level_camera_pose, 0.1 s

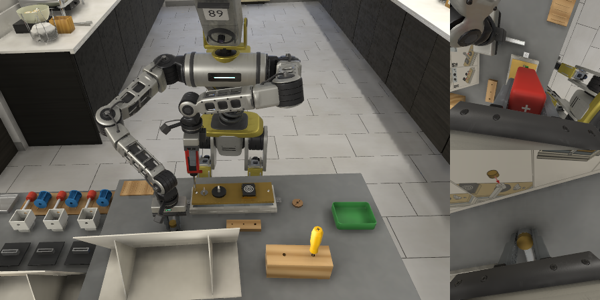R -212 932 753, 0 100 -1, -100 0 -2, 27. L -131 726 874, -5 100 1, -2 -1 100, 42. Base. Camera 948, -2 62 78, 100 3 0
R447733438500600499400500498027 L467682468495600501498499600042 B500500500

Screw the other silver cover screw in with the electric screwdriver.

R447733438500600500400500498000 L468685468496600500498500600001
